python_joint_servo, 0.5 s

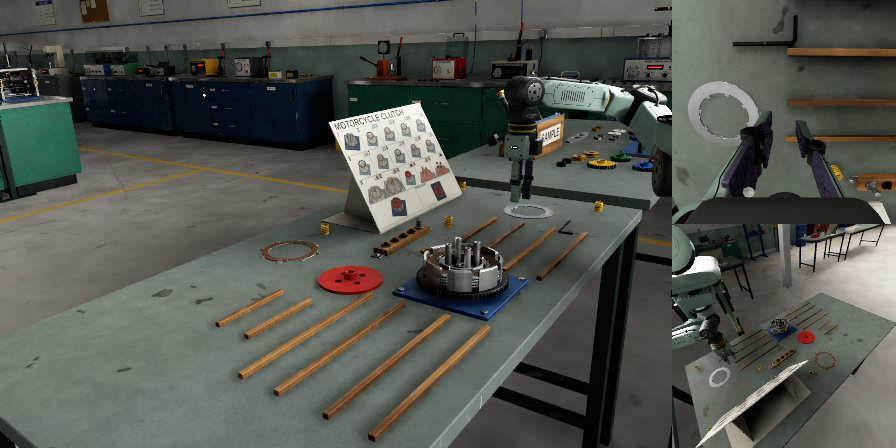R joints 53 101 -70 127 112 -98 -117, 568 79 79, -1 1 -100, -26 97 1, 30. Torso joints 608. Base. Camera -267 1243 468, 77 -56 -31, -60 -80 -4
arm.servo_j([0.934, 1.770, -1.222, 2.222, 1.955, -1.711, -2.049])
arm.gripper.move(0.030)
torso.move(0.608)
base.move(0.000, 0.000, 0.000)

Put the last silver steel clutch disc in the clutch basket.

arm.servo_j([1.066, 1.785, -1.264, 2.182, 1.931, -1.689, -2.231])
